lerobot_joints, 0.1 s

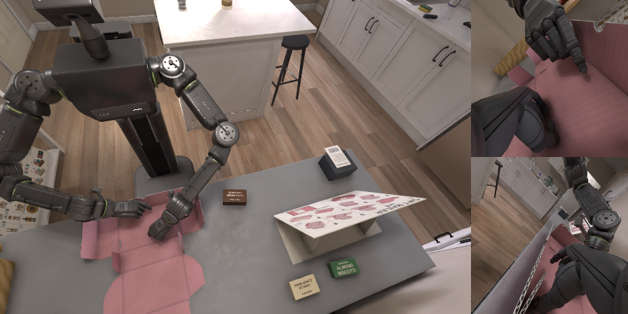R joints 50 43 -75 105 87 -44 -39, 426 -35 852, 1 17 -98, 7 98 17, 49, tips 14 -2 105, 13 82 105, 5 37 62, -8 34 56, -18 33 50. L joints 62 31 -87 83 86 -42 -31, 517 34 816, 1 -1 -100, -26 97 -1, 5, tips 14 -28 86, 15 -53 87, 5 -36 61, -8 -34 55, -18 -33 49. Torso joints 741. Base. Camera 787 193 1689, -50 22 -84, 30 95 7
{"right_j1.pos": 50.1, "right_j2.pos": 42.8, "right_j3.pos": -74.9, "right_j4.pos": 105.0, "right_j5.pos": 86.7, "right_j6.pos": -44.4, "right_j7.pos": -39.1, "right_grip.pos": 61, "right_thumb_x.pos": 14.1, "right_thumb_y.pos": -2.1, "right_thumb_z.pos": 104.6, "right_index_x.pos": 12.6, "right_index_y.pos": 81.9, "right_index_z.pos": 105.3, "right_middle_x.pos": 5.3, "right_middle_y.pos": 36.7, "right_middle_z.pos": 62.1, "right_ring_x.pos": -7.9, "right_ring_y.pos": 33.7, "right_ring_z.pos": 55.8, "right_little_x.pos": -17.7, "right_little_y.pos": 32.8, "right_little_z.pos": 49.9, "left_j1.pos": 62.3, "left_j2.pos": 31.1, "left_j3.pos": -87.0, "left_j4.pos": 83.0, "left_j5.pos": 86.1, "left_j6.pos": -41.8, "left_j7.pos": -31.0, "left_grip.pos": 6, "left_thumb_x.pos": 13.9, "left_thumb_y.pos": -27.6, "left_thumb_z.pos": 86.5, "left_index_x.pos": 15.3, "left_index_y.pos": -53.4, "left_index_z.pos": 87.3, "left_middle_x.pos": 5.2, "left_middle_y.pos": -36.2, "left_middle_z.pos": 61.1, "left_ring_x.pos": -7.9, "left_ring_y.pos": -34.3, "left_ring_z.pos": 54.8, "left_little_x.pos": -18.2, "left_little_y.pos": -33.4, "left_little_z.pos": 49.1, "t1.pos": 741.1, "forward.pos": 0.0, "left.pos": 0.0, "turn_left.pos": 0.0}

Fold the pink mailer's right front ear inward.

{"right_j1.pos": 50.2, "right_j2.pos": 42.6, "right_j3.pos": -74.9, "right_j4.pos": 104.7, "right_j5.pos": 87.0, "right_j6.pos": -44.5, "right_j7.pos": -39.2, "right_grip.pos": 60, "right_thumb_x.pos": 15.4, "right_thumb_y.pos": -1.4, "right_thumb_z.pos": 105.0, "right_index_x.pos": 12.6, "right_index_y.pos": 82.0, "right_index_z.pos": 105.8, "right_middle_x.pos": 5.3, "right_middle_y.pos": 36.7, "right_middle_z.pos": 62.1, "right_ring_x.pos": -8.0, "right_ring_y.pos": 34.2, "right_ring_z.pos": 55.0, "right_little_x.pos": -17.3, "right_little_y.pos": 32.9, "right_little_z.pos": 49.3, "left_j1.pos": 61.5, "left_j2.pos": 30.7, "left_j3.pos": -87.3, "left_j4.pos": 81.9, "left_j5.pos": 86.3, "left_j6.pos": -41.5, "left_j7.pos": -32.1, "left_grip.pos": 16, "left_thumb_x.pos": 13.9, "left_thumb_y.pos": -21.3, "left_thumb_z.pos": 90.4, "left_index_x.pos": 14.4, "left_index_y.pos": -57.3, "left_index_z.pos": 91.1, "left_middle_x.pos": 5.2, "left_middle_y.pos": -36.4, "left_middle_z.pos": 61.1, "left_ring_x.pos": -7.9, "left_ring_y.pos": -34.3, "left_ring_z.pos": 54.5, "left_little_x.pos": -18.0, "left_little_y.pos": -33.2, "left_little_z.pos": 48.5, "t1.pos": 740.3, "forward.pos": 0.0, "left.pos": 0.0, "turn_left.pos": 0.0}
